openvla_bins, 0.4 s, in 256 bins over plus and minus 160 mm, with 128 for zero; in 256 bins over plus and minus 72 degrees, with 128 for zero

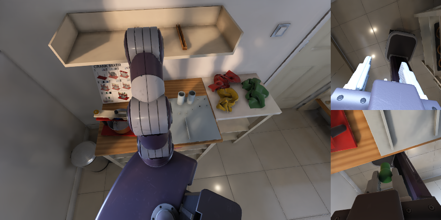R -52 80 759, 2 67 74, 100 0 -3, 26. L -393 466 425, 0 53 85, 40 -78 49, 60. Base. Head -67 58. Camera 899, 0 -53 -85

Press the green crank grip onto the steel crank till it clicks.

100 105 119 128 124 118 0 128 128 128 128 128 128 163 128 128 128 128 128
